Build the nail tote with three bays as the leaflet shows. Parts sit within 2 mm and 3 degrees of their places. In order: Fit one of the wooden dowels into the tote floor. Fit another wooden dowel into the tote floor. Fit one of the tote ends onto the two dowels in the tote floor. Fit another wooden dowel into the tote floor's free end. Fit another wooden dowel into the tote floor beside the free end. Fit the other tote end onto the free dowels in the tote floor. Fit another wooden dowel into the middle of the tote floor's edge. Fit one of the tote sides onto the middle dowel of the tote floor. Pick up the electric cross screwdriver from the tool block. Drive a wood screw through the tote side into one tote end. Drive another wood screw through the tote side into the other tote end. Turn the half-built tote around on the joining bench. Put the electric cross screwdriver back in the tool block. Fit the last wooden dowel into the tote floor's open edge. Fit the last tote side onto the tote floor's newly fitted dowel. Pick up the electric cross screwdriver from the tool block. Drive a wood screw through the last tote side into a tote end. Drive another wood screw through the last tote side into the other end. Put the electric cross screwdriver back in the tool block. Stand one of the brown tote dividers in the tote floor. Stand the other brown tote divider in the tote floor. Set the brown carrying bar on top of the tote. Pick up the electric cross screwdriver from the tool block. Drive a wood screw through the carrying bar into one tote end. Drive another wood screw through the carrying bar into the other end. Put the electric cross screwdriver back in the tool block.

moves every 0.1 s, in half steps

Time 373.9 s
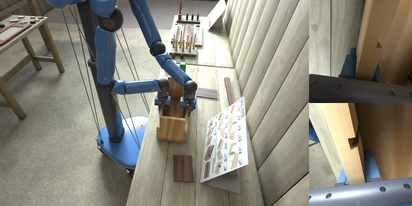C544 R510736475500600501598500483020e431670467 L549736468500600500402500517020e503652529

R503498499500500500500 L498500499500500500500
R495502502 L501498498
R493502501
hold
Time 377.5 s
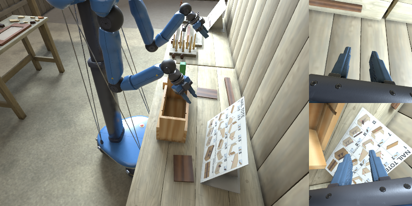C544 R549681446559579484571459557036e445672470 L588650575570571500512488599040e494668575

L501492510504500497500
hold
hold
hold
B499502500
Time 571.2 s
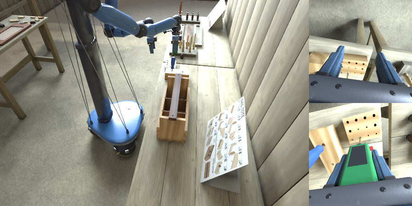C544 R541699613502600500517500598046e474637567 L496709626512599499517498599065e411669633

R500486500
R500486500
R500486500
R500486500
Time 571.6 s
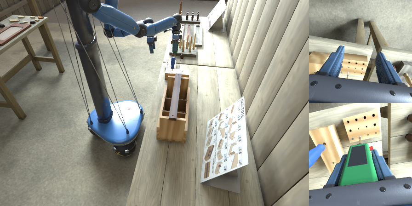C544 R541697613503600500517500598046e474637567 L495709626512599499517498599065e411669633

R498484499
R498484499
R500484500
R500482500
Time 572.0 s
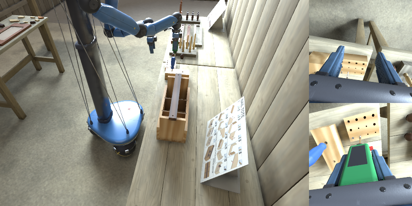C544 R541694613503600500517500598046e474637567 L495709626512599499517498599065e411669633

R500480500
R500478500
R500476500
R498472499
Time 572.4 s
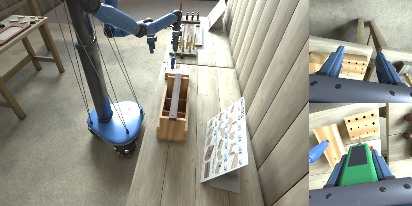C544 R541690613503600500517500598046e474637567 L495709626512599499517498599065e411669633

R498470499
R498480499
hold
hold
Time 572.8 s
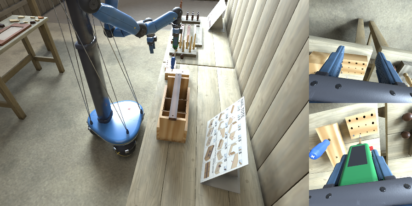C544 R541686613503600500517500598046e474636567 L495709626512599499517498599065e411669633

R505478496504500500500
R514462487507498499500
R533466459508498498500
R550478432505500498500
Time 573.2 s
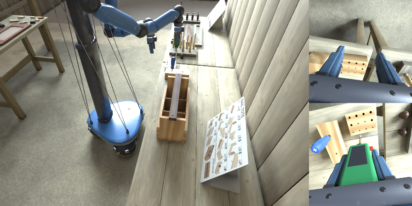C544 R544681609503600504516496599046e476637564 L495709626512599499517499599065e411669633

R560486410504502500500
R564488400503502499500
R560492394
R556490394
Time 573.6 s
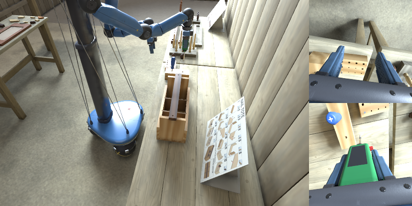C544 R558679588503600506517493598046e483635553 L496709626512599499517498599065e411669633

R550488392498502499500
R544486390497502498500
R540486385
R536486385498502499500
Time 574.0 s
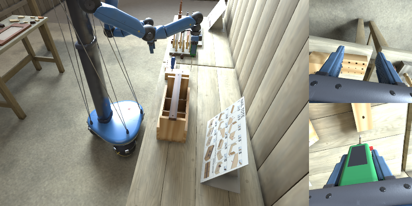C544 R568676563504600505518494598046e489632542 L495709626512599499517499599065e411669633

R531486384
R527482384497502501500
R521480383
R514480382
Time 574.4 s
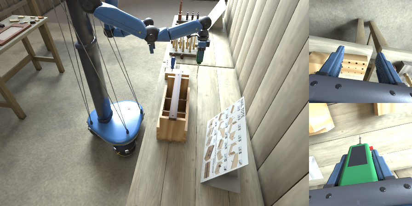C544 R574674537504600504520495598046e493628530 L496709626512599499517498599065e411669633

R510480381497500501500
R505478381
R501476381
R498474382
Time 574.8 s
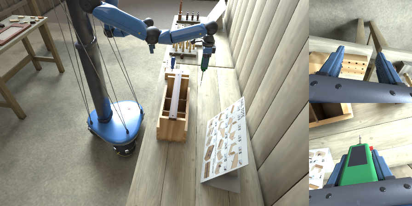C544 R576669511503600503519496598046e495624517 L495709626512599499517498599065e411669633

R491474382497500501500
R487470382
R480470385
R477468386
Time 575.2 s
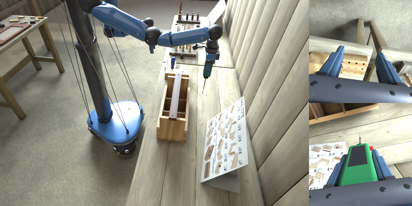C544 R573664485503600502519497598046e495619504 L495709626512599499517498599065e411669633

R472468387497500501500
R468466387
R462466389
R458464391
